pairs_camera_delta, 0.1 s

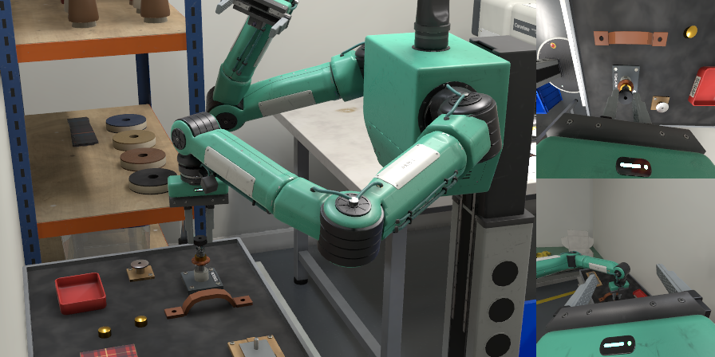R -43 -325 1757, -32 45 -83, -90 -42 12, 110. L -131 111 1664, 1 93 37, -99 6 -13, 25. Camera 817, -1 -93 -37

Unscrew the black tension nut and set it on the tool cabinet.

R: position x=+0 y=+0 z=+0 rotation rx=+0.0 ry=+0.0 rz=+0.1 | L: position x=+1 y=-2 z=+1 rotation rx=-0.4 ry=-13.8 rz=-5.9 grip=-12
